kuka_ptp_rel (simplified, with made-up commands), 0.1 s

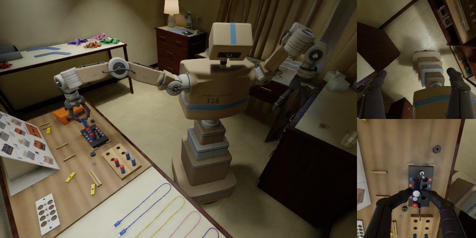R joints 6 120 -73 45 -54 69 -74, 28 -790 936, 0 1 -100, -51 86 1, 12, tips 0 -15 145, 0 14 146. L joints 160 2 -133 76 -83 72 -129, 370 173 1113, 0 0 -100, 0 -100 0, 126, tips 0 75 146, 0 -74 147. Torso joints 380. Base. Camera 867 -479 1556, -74 21 -64, 25 97 2

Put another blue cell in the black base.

R: PTP_REL {A1 0.86, A2 -0.41, A3 0.05, A4 0.44, A5 -0.14, A6 -1.17, A7 0.11}
R: GRIP(0.0)
